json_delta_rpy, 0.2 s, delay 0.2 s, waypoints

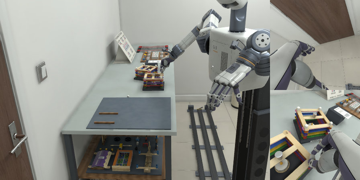R 122 -767 114, 36 -3 -93, 1 -100 3, 3, tips 15 33 125, 16 59 126, 6 44 72, -10 40 64, -21 39 58. L 374 388 368, 0 0 -100, -100 0 0, 96, tips 15 12 123, 21 -106 124, 4 -106 125, -13 -107 122, -28 -104 102. Base. Camera 898 1110 761, -26 -89 -37, -95 30 -6

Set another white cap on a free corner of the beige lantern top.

{"right": {"position": {"x": 0.0, "y": 0.0, "z": -4.0}, "grip": 0.01, "thumb": {"thumb_x": 0.0, "thumb_y": 1.0, "thumb_z": 0.0}, "index": {"index_x": -0.1, "index_y": -1.9, "index_z": -0.4}, "middle": {"middle_x": -0.1, "middle_y": -0.2, "middle_z": 0.5}, "ring": {"ring_x": -0.1, "ring_y": 0.1, "ring_z": -0.3}, "little": {"little_x": 0.0, "little_y": 0.0, "little_z": -1.0}}, "left": {"position": {"x": -0.3, "y": 0.1, "z": -0.6}}, "base": {"forward": -0.1, "left": -0.3, "turn_left": 0.0}}
